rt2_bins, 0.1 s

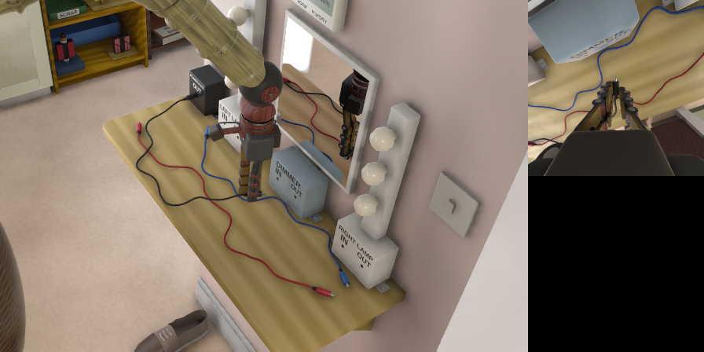R 623 -289 992, 0 0 -100, -65 -76 0, 11. Base. Camera -221 -862 1990, 61 40 -68, 60 -80 8

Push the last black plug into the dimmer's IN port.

0 137 130 125 128 129 143 255 128 128 128
